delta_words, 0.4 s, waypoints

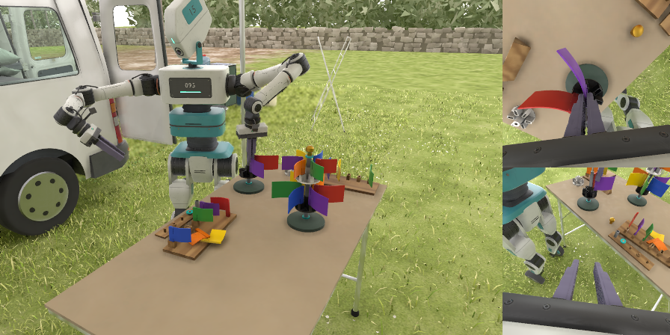R -555 525 1424, 69 70 16, 23 -1 -97, 31. L -7 587 1539, -5 99 16, -96 0 -28, 5. Base. Camera 1527, 0 38 93, 100 1 0

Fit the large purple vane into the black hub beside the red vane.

R right 0 L right 10 away 4 ccw 17 close 5 B500500500
